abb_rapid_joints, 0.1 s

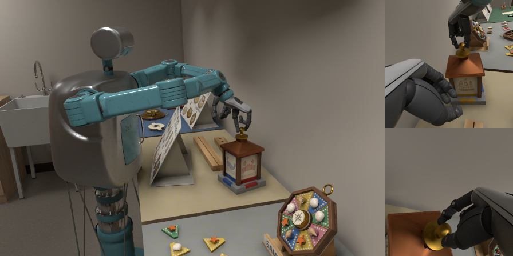R joints 107 -2 -96 68 -116 83 -95, 593 39 251, 0 0 -100, 98 -22 0, 2, tips 3 35 125, 27 59 126, 6 45 68. L joints 115 66 -110 103 124 -45 2, 486 223 252, -25 -43 -87, -87 50 0, 15, tips 15 -32 124, 21 -62 125, 4 -62 125. Torso joints 306. Base. Camera 566 -1136 648, -14 94 -32, 99 14 -4
T_ROB_R: MoveAbsJ [106.9,-1.6,-96.3,68.4,-115.6,83.0,-95.0], vmax, fine, tool0;
T_ROB_R: g_MoveTo 2.2;
T_ROB_R: Set_thumb [3.3,34.6,124.8];
T_ROB_R: Set_index [27.0,59.0,125.7];
T_ROB_R: Set_middle [6.4,44.6,68.2];
T_ROB_L: MoveAbsJ [114.6,66.5,-110.2,103.0,124.4,-45.5,2.1], vmax, fine, tool0;
T_ROB_L: g_MoveTo 15.1;
T_ROB_L: Set_thumb [15.3,-31.9,124.2];
T_ROB_L: Set_index [21.1,-61.9,125.1];
T_ROB_L: Set_middle [3.9,-62.2,125.2];
Set_torso [305.9];
Set_base [0.0,0.0,0.0];

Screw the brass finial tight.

T_ROB_R: g_MoveTo 0.0;
T_ROB_R: Set_thumb [11.3,38.6,123.8];
T_ROB_R: Set_index [22.0,55.0,123.7];
T_ROB_R: Set_middle [6.4,44.6,68.3];
T_ROB_L: g_MoveTo 15.2;
T_ROB_L: Set_thumb [15.4,-31.4,124.2];
T_ROB_L: Set_index [21.1,-61.9,125.0];
